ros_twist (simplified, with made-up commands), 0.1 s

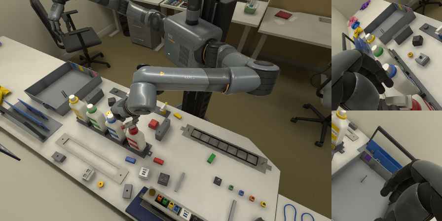R 549 -523 321, -1 0 -100, 88 48 -1, 37, tips 16 20 124, 26 73 125, 6 74 125, -13 40 67. L 559 210 270, 1 -1 -100, -33 94 -1, 30, tips 17 -24 124, 26 -70 125, 6 -69 124, -13 -40 66. Base. Camera 668 582 794, -37 -48 -79, -79 62 0

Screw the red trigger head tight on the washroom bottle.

right_twist: {linear: {x: 0.000, y: 0.000, z: 0.000}, angular: {x: 0.00, y: 0.00, z: 0.00}}
right_gripper: {position: 0.038}
right_thumb: {thumb_x: 0.000, thumb_y: 0.000, thumb_z: 0.000}
right_index: {index_x: 0.000, index_y: 0.000, index_z: 0.000}
right_middle: {middle_x: 0.000, middle_y: 0.000, middle_z: 0.000}
right_ring: {ring_x: 0.000, ring_y: 0.000, ring_z: 0.000}
left_twist: {linear: {x: 0.004, y: 0.002, z: -0.005}, angular: {x: 0.04, y: -0.01, z: 1.76}}
left_gripper: {position: 0.030}
left_thumb: {thumb_x: 0.000, thumb_y: 0.000, thumb_z: 0.000}
left_index: {index_x: 0.000, index_y: 0.000, index_z: 0.000}
left_middle: {middle_x: 0.000, middle_y: 0.000, middle_z: 0.000}
left_ring: {ring_x: 0.000, ring_y: 0.000, ring_z: 0.000}
cmd_vel: {linear: {x: 0.000, y: 0.000}, angular: {z: 0.00}}
